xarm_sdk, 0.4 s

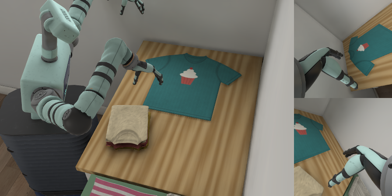R 510 -179 303, 0 0 -100, 100 0 0, 81, tips 13 -10 103, 18 89 104, 3 90 105. L 443 279 329, 0 0 -100, -100 0 0, 81, tips 13 10 103, 18 -89 104, 3 -90 105. Base. Camera 561 -1141 1211, -4 69 -72, 100 -1 -7
right.set_servo_cartesian([509.6, -179.2, 302.6, 179.9, 0.1, 90.0])
right.set_gripper_position(850)
right.move_thumb(12.6, -10.3, 103.3)
right.move_index(17.8, 89.0, 104.3)
right.move_middle(3.4, 89.6, 105.3)
left.set_servo_cartesian([443.5, 279.1, 328.6, -179.9, -0.1, -89.9])
left.set_gripper_position(850)
left.move_thumb(12.7, 10.3, 103.3)
left.move_index(17.8, -89.0, 104.3)
left.move_middle(3.5, -89.5, 105.2)
base.move(0.0, 0.0, 0.0)

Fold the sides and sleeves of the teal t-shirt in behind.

right.set_servo_cartesian([515.7, -180.1, 299.4, 180.2, 0.1, 90.0])
left.set_servo_cartesian([449.8, 278.3, 326.0, -180.2, -0.1, -89.9])
base.move(37.0, 4.5, -8.9)
